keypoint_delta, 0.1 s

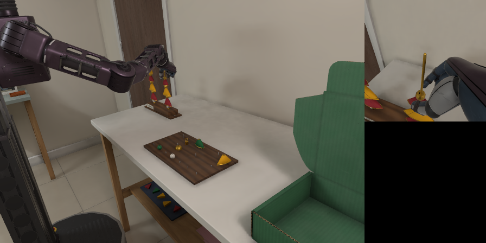R -107 259 1238, -33 82 47, 82 0 57, 17, tips 13 19 105, 13 58 105, 5 38 56, -8 35 50, -18 35 45. Base. Camera 458, -3 38 93, 100 9 0

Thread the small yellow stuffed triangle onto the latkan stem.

R500500500496500497504500502t499501500i499502500m500500504r500500502l500499503 B500500500
